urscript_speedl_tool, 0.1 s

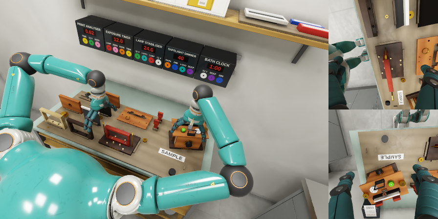R 191 597 493, 0 100 0, -94 0 33, 126, tips 0 -75 146, 12 74 147, -12 74 147. L -225 652 585, 0 100 -3, 53 3 85, 126, tips 0 90 136, 12 -90 136, -12 -90 137. Base. Camera 823, 9 68 73, 99 -13 0

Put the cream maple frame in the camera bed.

speedl(in_tool([0.000, 0.000, 0.000, 0.00, 0.00, 0.00]), a=5) # right
rq_move(0) # right
set_thumb([0.000, 0.000, 0.000]) # right
set_index([0.000, 0.000, 0.000]) # right
set_middle([0.000, 0.000, 0.000]) # right
speedl(in_tool([0.212, -0.107, 0.008, 0.03, 0.01, 1.00]), a=5) # left
rq_move(0) # left
set_thumb([0.000, -0.035, 0.016]) # left
set_index([0.000, 0.033, 0.014]) # left
set_middle([0.000, 0.020, 0.007]) # left
set_base([0.000, 0.000, 0.00])
